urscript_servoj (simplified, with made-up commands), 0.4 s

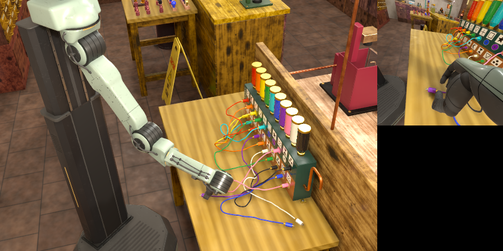R joints -4 30 54 34 -108 -91, 515 133 50, -35 -10 -93, -27 96 0, 13, tips 22 34 129, 24 79 130, 8 53 89, -14 48 80. Torso joints 733. Base. Camera 1251 -811 1331, -52 60 -61, 78 62 -6
servoj([-0.0763, 0.5175, 0.9401, 0.5936, -1.8933, -1.5798])
rq_move(227)
set_thumb([0.022, 0.034, 0.129])
set_index([0.024, 0.079, 0.130])
set_middle([0.008, 0.053, 0.089])
set_ring([-0.014, 0.048, 0.080])
set_torso([0.733])
set_base([0.000, 0.000, 0.0000])

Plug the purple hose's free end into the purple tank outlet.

servoj([-0.1098, 0.5754, 0.7993, 0.5056, -1.9033, -1.7833])
set_base([0.000, 0.000, 0.0005])
